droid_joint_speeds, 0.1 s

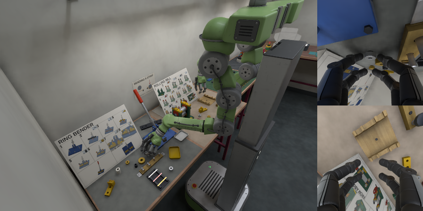R joints 15 -16 39 87 55 -142 -111, 421 -288 110, 0 0 -100, -87 49 0, 39, tips 18 -27 146, 18 27 146, -18 28 147, -18 -27 146. L joints 21 -29 15 98 123 67 134, 339 440 28, 24 66 -71, -94 34 0, 29, tips 18 22 147, 18 -23 147, -18 -13 144, -18 12 144. Torso joints 829. Base. Camera -222 800 841, 60 -55 -58, -71 -70 -7

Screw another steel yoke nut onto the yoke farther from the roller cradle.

[0.00, 0.00, 0.00, 0.00, 0.00, 0.00, 0.00, 0.70, 0.000, 0.000, 0.000, 0.000, 0.000, 0.000, 0.000, 0.000, 0.000, 0.000, 0.000, 0.000, 0.00, 0.00, 0.00, 0.00, 0.00, 0.00, 0.00, 0.70, 0.000, 0.000, 0.000, 0.000, 0.000, 0.000, 0.000, -0.015, -0.006, 0.000, 0.000, 0.000, 0.000, 0.000, 0.000, 0.00]
